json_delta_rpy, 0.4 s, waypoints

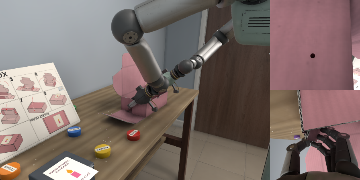R 544 -79 80, 75 7 -66, -1 100 10, 5, tips 0 -12 143, 23 22 145, 0 11 146, -23 -7 142. L 551 137 33, 75 -2 -66, -6 99 -10, 0, tips 0 6 141, 23 -11 146, 0 -8 145, -23 -6 144. Base. Camera -56 866 423, 59 -75 -30, -78 -63 2

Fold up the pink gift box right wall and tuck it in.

{"right": {"position": {"x": -0.4, "y": 0.3, "z": -20.0}, "rotation": {"roll": -3.9, "pitch": 0.4, "yaw": 3.1}, "grip": 0.00, "thumb": {"thumb_x": 0.0, "thumb_y": 1.8, "thumb_z": -0.2}, "index": {"index_x": 0.0, "index_y": 5.2, "index_z": 0.5}, "middle": {"middle_x": 0.0, "middle_y": -6.5, "middle_z": -1.1}, "ring": {"ring_x": 0.0, "ring_y": 4.8, "ring_z": 2.9}}, "left": {"position": {"x": -2.7, "y": -1.1, "z": -13.1}, "rotation": {"roll": 0.9, "pitch": -1.2, "yaw": -0.7}, "thumb": {"thumb_x": 0.0, "thumb_y": -21.0, "thumb_z": -12.7}, "index": {"index_x": 0.0, "index_y": 15.3, "index_z": -6.4}, "middle": {"middle_x": 0.0, "middle_y": 10.8, "middle_z": -5.6}, "ring": {"ring_x": 0.0, "ring_y": 8.4, "ring_z": -4.5}}, "base": {"forward": -0.1, "left": 0.1, "turn_left": 0.0}}
